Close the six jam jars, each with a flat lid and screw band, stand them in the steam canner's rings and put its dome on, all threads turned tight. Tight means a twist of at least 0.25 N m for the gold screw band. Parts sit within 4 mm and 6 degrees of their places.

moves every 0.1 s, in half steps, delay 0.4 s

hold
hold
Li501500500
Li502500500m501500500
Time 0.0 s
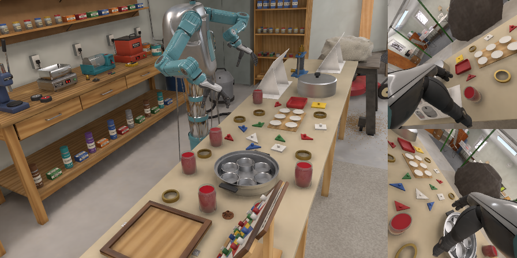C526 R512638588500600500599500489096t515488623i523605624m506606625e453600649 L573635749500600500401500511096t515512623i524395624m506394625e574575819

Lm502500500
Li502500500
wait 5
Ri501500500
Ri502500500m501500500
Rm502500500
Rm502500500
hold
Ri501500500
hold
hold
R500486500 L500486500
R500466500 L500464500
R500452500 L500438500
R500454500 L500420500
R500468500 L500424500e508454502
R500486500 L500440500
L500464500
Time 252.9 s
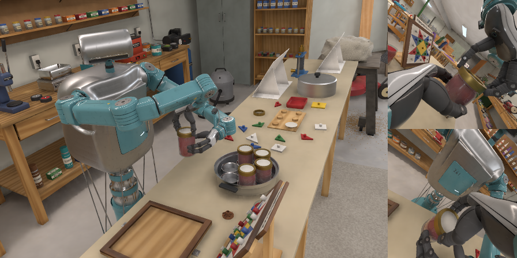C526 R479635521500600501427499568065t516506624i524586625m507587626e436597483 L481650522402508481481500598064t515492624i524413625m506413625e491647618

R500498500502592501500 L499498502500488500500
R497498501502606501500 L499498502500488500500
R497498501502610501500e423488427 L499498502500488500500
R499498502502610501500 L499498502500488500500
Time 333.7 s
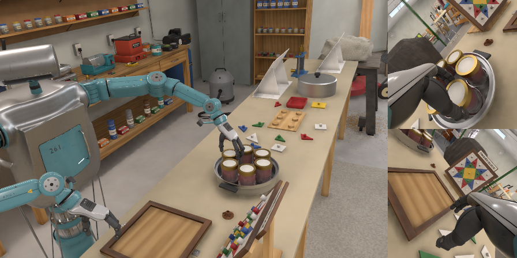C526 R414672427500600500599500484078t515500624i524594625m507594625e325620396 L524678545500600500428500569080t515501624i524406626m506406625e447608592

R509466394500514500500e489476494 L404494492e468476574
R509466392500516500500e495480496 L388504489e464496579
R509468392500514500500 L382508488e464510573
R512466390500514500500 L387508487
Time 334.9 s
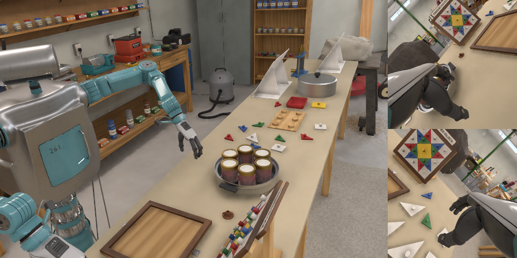C526 R419654367500600500591500460064t515507624i524587625m507587625e327611395 L478672541501600500428501569079t515500624i524406626m506406625e433601621

R502494480
hold
hold
hold
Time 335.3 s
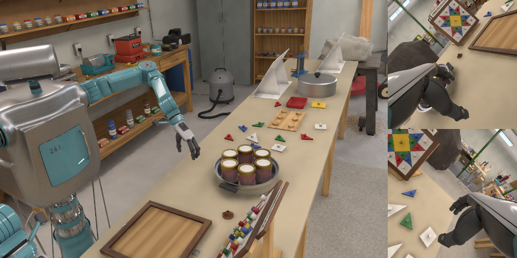C526 R421648350500600501588501453064t515507624i524587625m507587625e338608398 L477672541500600500428500569079t515500624i524406626m506406625e432601622

hold
B501504502
B503512506
B506522511
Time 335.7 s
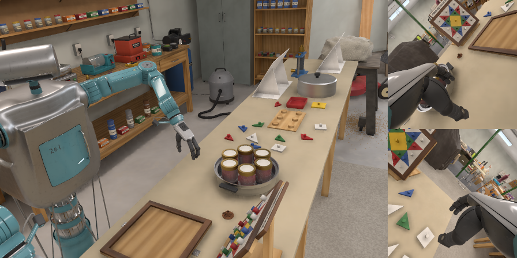C526 R421648349500600501588500452064t515507624i524587625m507587625e341608399 L477672541500600500428500569079t515500624i524406626m506406625e432601622

B508532516
B510540520
B512547524
B513553527
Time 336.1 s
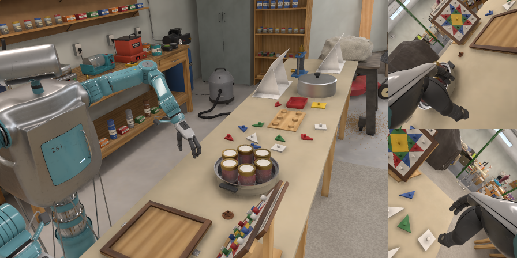C526 R425648352500600501588500453064t515507624i524587625m507587625e343608400 L479672544500600500427500569079t515500624i524406626m506406625e433601624

B514558529
B515562531
B515565533
B515566534
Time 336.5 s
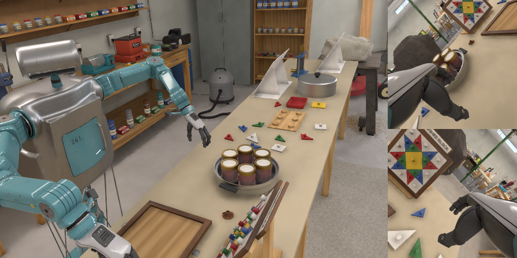C526 R450648373500600501591500459064t515507624i524587625m507587625e362608414 L490672569500600500423500564079t515500624i524406626m506406625e439601643

L499500502 B515565533
B515564532
B515561531
B514556529
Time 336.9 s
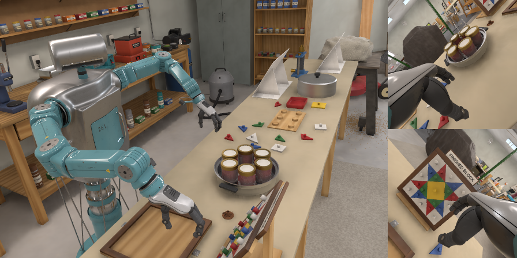C526 R488648412500600501595501470064t515507624i524587625m507587625e399608446 L507672611500600500416500555079t515500624i524406626m506406625e448601682

B512550526
B510544522
B509536518
B507528514
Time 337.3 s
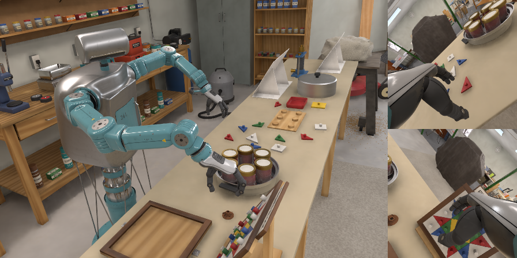C526 R514648445500600500598501478064t515507624i524587625m507587625e420608468 L516672645500600500412500547079t515500624i524406626m506406625e450601707

B505519510
B503509505
B502504503
B505507504
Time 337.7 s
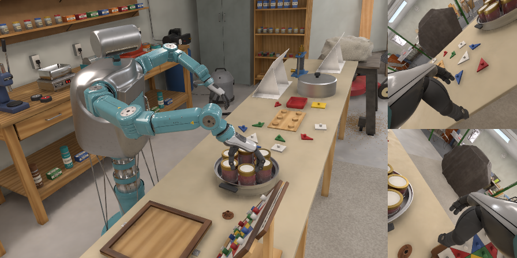C526 R533648473499600500599501485064t515507624i524587625m507587625e440608493 L521672672500600500409500541079t515500624i524406626m506406625e451601733

B511515508
B516524513
B521532518
B525538521
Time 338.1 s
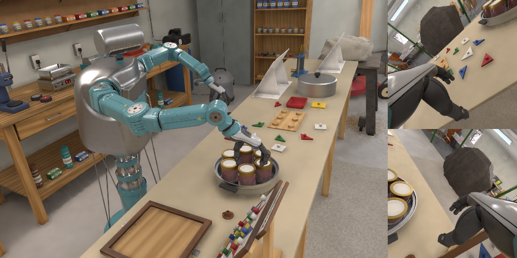C526 R536648477500600501599500486064t515507624i524587625m507587625e443608497 L521671677500600500408500540079t515500624i524406626m506406625e452601738

B529543524
B532548527
R501500503 B534552529
B535555530
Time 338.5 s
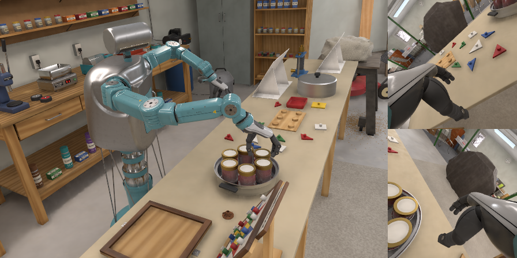C526 R551648494500600501600500490064t515507624i524587625m507587625e454608506 L527672692500600500407500536079t515500624i524406626m506406625e454601747

B536557531
B537557532
B537556531
B535554530
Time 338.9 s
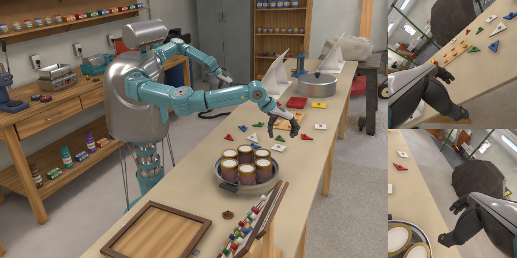C526 R581648533500600501600500500064t515507624i524587625m507587625e486608538 L539672728500600500404500527079t515500624i524406626m506406625e461601778

B533552529
B531548527
B529543524
B525537521
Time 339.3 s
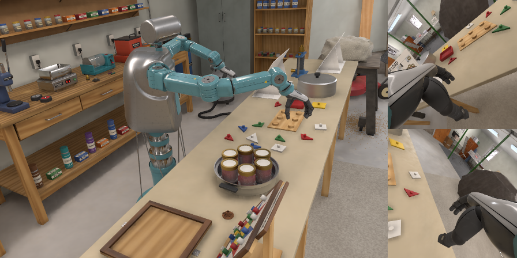C526 R605648570499600500600501508064t515507624i524587625m507587625e506608563 L546672761500600500402500519079t515500624i524406626m506406625e464601800

B521531517
B516524513
B511516509
B505508505
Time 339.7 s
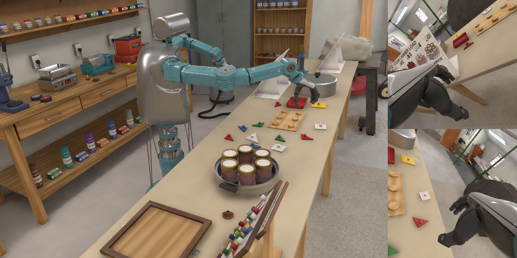C526 R623648606499600500599501516064t515507624i524587625m507587625e527608593 L550672792500600500401500511079t515500624i524406626m506406625e465601826

B503503503
B507505504
B514510508
B522517512
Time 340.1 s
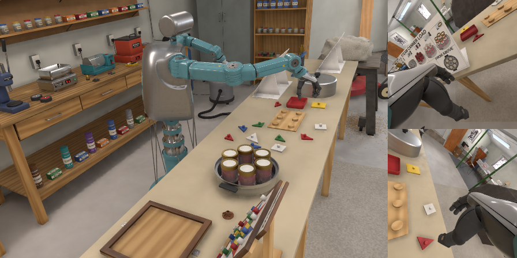C526 R631648623499600500598501520064t515507624i524587625m507587625e537608609 L551672806500600500400500507079t515500624i524406626m506406625e465601839

B530522516
B536527520
B541531523
B546534526
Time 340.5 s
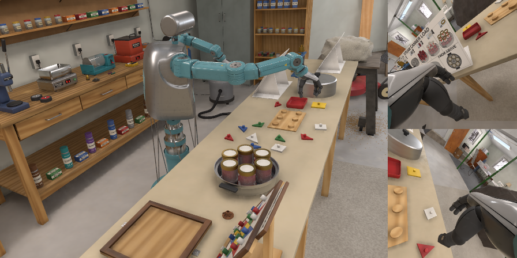C526 R636648630500600501598500521064t515507624i524587625m507587625e541608613 L552672811500600500400500505079t515500624i524406626m506406625e465601842

B549537528
B552540530
B553541530
B554541531
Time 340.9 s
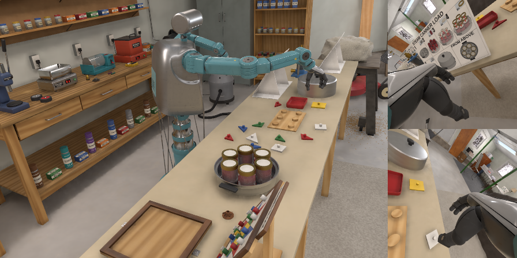C526 R654648658499600500596500528064t515507624i524587625m507587625e558608633 L559672833500600500400500499079t515500624i524406626m506406625e470601857

B553541531
B552540530
B550537528
B546534526
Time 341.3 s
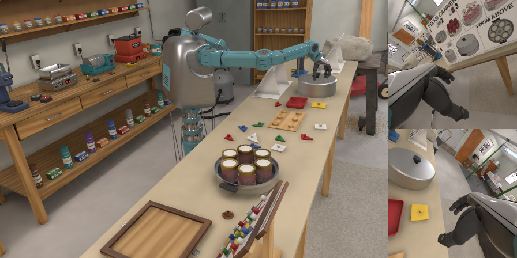C526 R679648705499600500593501538064t515507624i524587625m507587625e589608674 L566672870500600500401500489079t515500624i524406626m506406625e475601887

B541531523
B536528520
B531523517
B524517514
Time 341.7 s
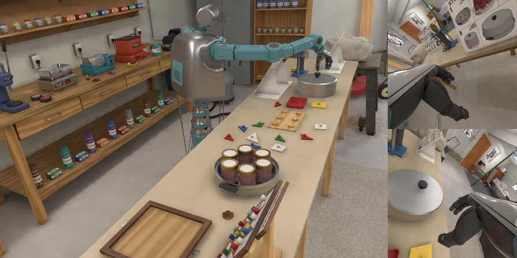C526 R694648742499600500589501545064t515507624i524587625m507587625e605608700 L569672898500600500402500481079t515500624i524406626m506406625e477601905

B516512510
B509507505
hold
hold
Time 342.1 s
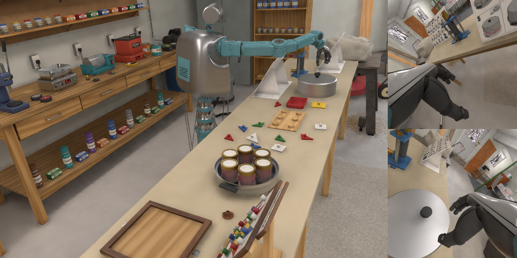C526 R704648771499600500587501550064t515507624i524587625m507587625e618608726 L570672919500600500403500475079t515500624i524406626m506406625e477601922

hold
hold
hold
hold
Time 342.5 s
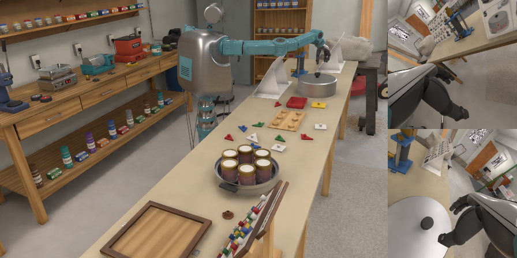C526 R706648778499600500586501551064t515507624i524587625m507587625e622608734 L570672924500600500404500474079t515500624i524406626m506406625e477601927

hold
R499516510 L511500480
R496534520 L524500459
R495550522500498500500 L539500437
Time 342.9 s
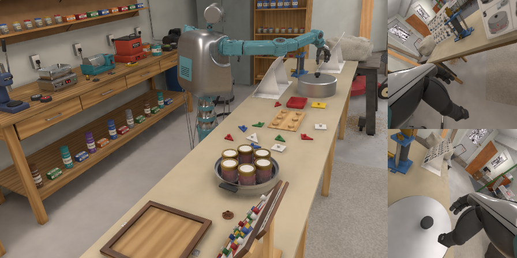C526 R706648777499600500586500551064t515507624i524587625m507587625e621608734 L570672924500600500404500474079t515500624i524406626m506406625e477601927

R497556516 L548500423
R499550510 L550500417e578492498
R501538504 L546500420
R499522502 L537498438
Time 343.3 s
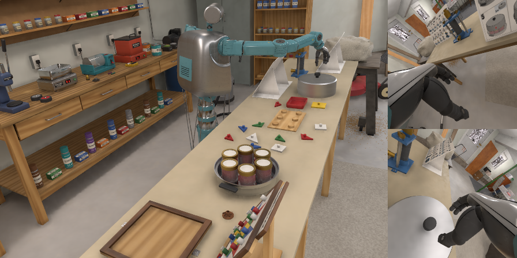C526 R705652780499600500586500551064t515507624i524587625m507587625e622609734 L573672918500600500404500474079t515500624i524406626m506406625e480601927

L524498457
L511500478
hold
hold
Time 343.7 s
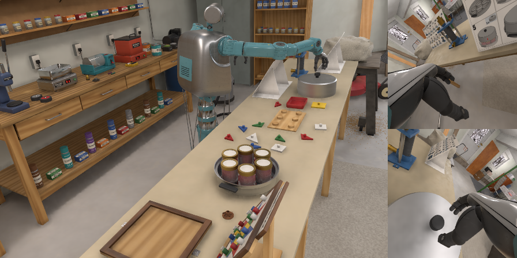C526 R705662782499600500586500552064t515507624i524587625m507587625e621614735 L583672902500600500404500474079t515500624i524406626m506406625e495600927

L500500500
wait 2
R496510507498500499500
R491522514499500497500
R491526516
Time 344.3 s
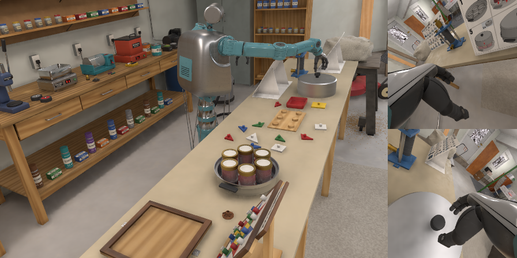C526 R705662782499600500586500552064t515507624i524587625m507587625e621614735 L585672898500600500404500474079t515500624i524406626m506406625e501600926

R493522508
R496522505
R499522502
R499522502
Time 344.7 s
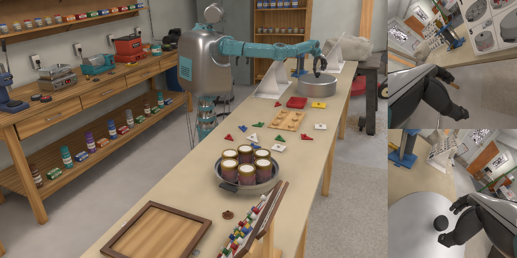C526 R704666784501600500586500552064t515507624i524587625m507587625e621616735 L585672898500600500404500474079t515500624i524406626m506406625e501600926

R500520500
R500512500
R500504500
R500500500
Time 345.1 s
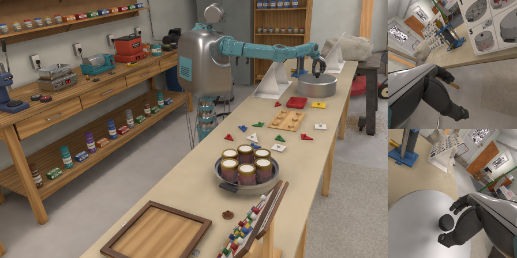C526 R703670785501600500586500552064t515507624i524587625m507587625e621618735 L585672898500600500404500474079t515500624i524406626m506406625e501600926

Rt500507500i500494500m500495500
hold
Ri500494500
Rt500505500i500495500m500496500
Ri500495500m500496500
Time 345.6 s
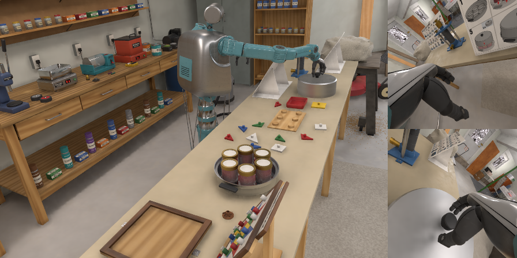C526 R703672785501600500586500552064t515507624i524587625m507587625e621619735 L585672898500600500404500474079t515500624i524406626m506406625e501600926

Rt500504500i500495500m500496500
Ri500495500m500496500
Rt500503500i500495500m500496500
Rt500503500i500495500m500496500
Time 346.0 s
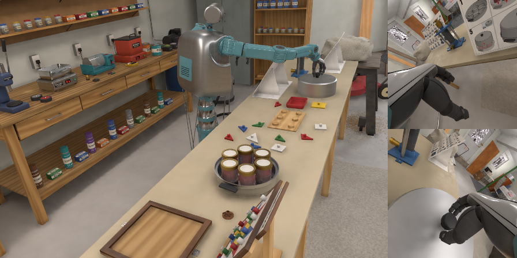C526 R703672785501600500586500552050t516515624i524579625m507581625e621619735 L585672898500600500404500474079t515500624i524406626m506406625e501600926

Rt500503500i500495500m500496500
Rt500503500i500495500m500496500
Rt500503500i500501500m500496500
Rt500499501m500496501
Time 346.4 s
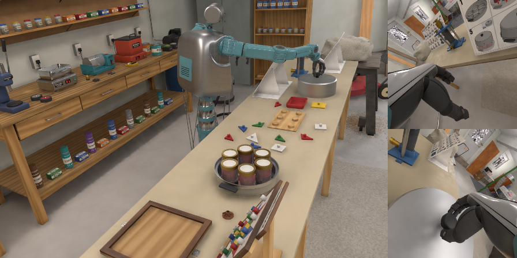C526 R703672785501600500586500552042t516518624i524574625m507576625e621619735 L585672898500600500404500474079t515500624i524406626m506406625e501600926

Rm500496501
Rt500503500i499497500m500499500
Rt501514497i499492499m500495498
Rt501521495i499489498m499492497
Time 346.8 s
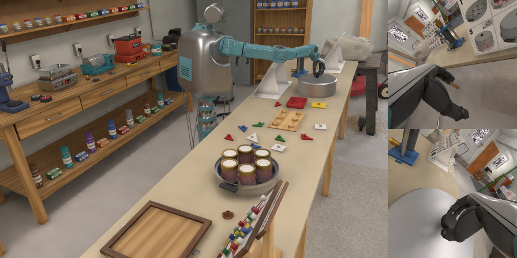C526 R703672785501600500586500552036t516520624i524571626m507572625e621619735 L585672898500600500404500474079t515500624i524406626m506406625e501600926

Rt501518496i499491498
Rt501518496i499489498m499491497
Rm500491497
hold
hold
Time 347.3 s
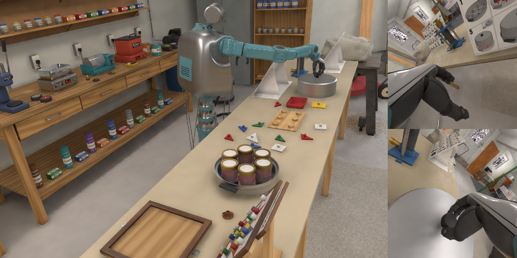C526 R703672785501600500586500552032t515523624i524570625m506570625e621619735 L585672898500600500404500474079t515500624i524406626m506406625e501600926

R500480500t501521495i498488497m500491497 L500480500
R500456500t502524493i498487496m500490496 L500456500
R501432503t502526492i498486496m500489496 L500430500
R501422504 L498414499e489454496
R501414509 L500404500
R501412509e505454510 L500400500
R501412511499502502500 L500400500
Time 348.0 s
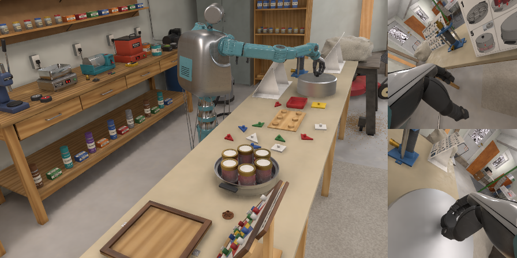C526 R703668785500600500586500552032t515523624i524570626m506569625e621617735 L585668898500600500404500474079t515500624i524406626m506406625e500598926

R498414512 L500400500
R499430510 L500406500
R500450506 L500414500
R501474503 L498434499
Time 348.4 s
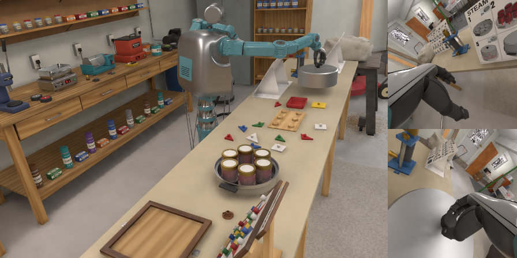C526 R704650786500600500586500552031t515523624i525570625m506569625e622607737 L585646898500600500404500474079t515500624i524406626m506406625e496587925

L500454500e498478493
L500478500
L500492500
hold
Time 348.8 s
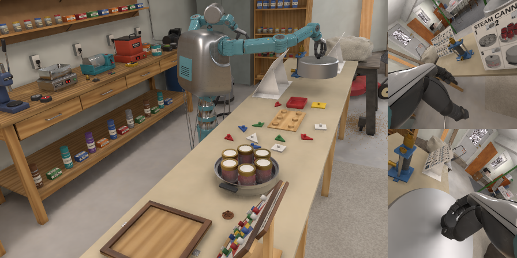C526 R704638788500600499586501551031t515523624i525570625m506569625e622603740 L585629898500600500404500474079t515500624i524406626m506406625e495582924

hold
R498496499 B498498497
B492494487
B484489472
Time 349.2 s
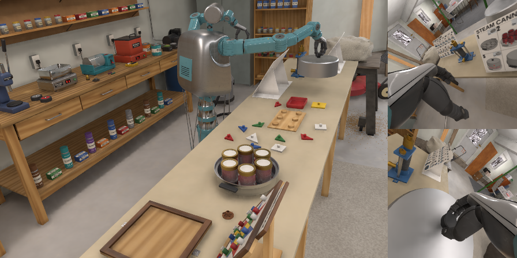C526 R704637788500600499586501551031t515523624i525570625m506569625e622602740 L585623898500600500404500474079t515500624i524406626m506406625e495579923

B476483458
Rt504525492i497485495 B469478447
B464475438
R498496499 B460473432
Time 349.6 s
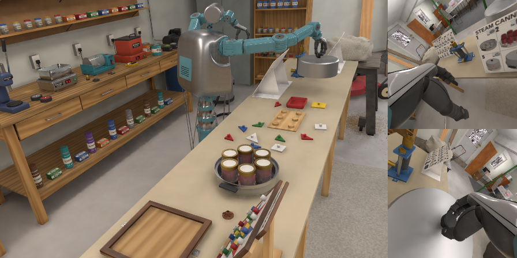C526 R703637784500600499587501550031t515523624i525570625m506569625e621602737 L586623895500600500403500475079t515500624i524406626m506406625e496579921

B458472429
B458472429
B461473431
B464475437
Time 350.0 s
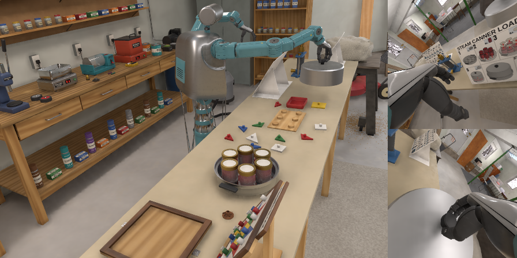C526 R693637738500600499594501535031t516523624i524570625m506569625e604602705 L594623867500600500400500491079t515500624i524406626m506406625e510579906

B469479447
B476483458
B484488471
Rt501525493i498485496m500490497 B492494485
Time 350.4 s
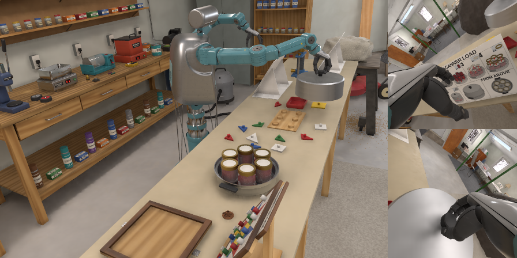C526 R662637672500600500599500512031t516523624i524570625m506568625e565602658 L598623820500600500401500515079t515500624i524406626m506406625e526579877

B497496492
B497490486
B492480472
B487471457
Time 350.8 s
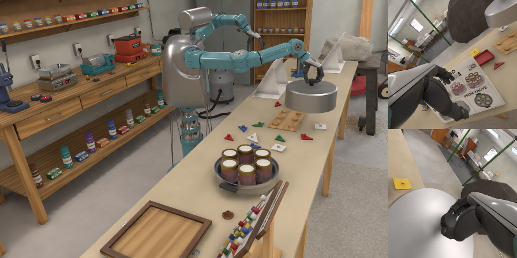C526 R643637645500600500600500501031t516523624i524570625m506568625e549602645 L595622800500600500403500525079t515500624i524406626m506406625e530579867

B483463445
B480457436
B478453431
B477452428
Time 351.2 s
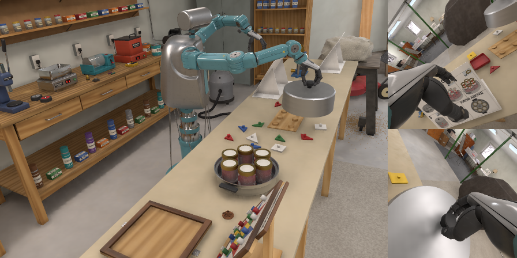C526 R637637634499600499600501496031t515523624i524570625m506569625e542602637 L596623790500600500405500530079t515500624i524406626m506406625e534580859

B478454429
B479457434
B482461442
B485468452
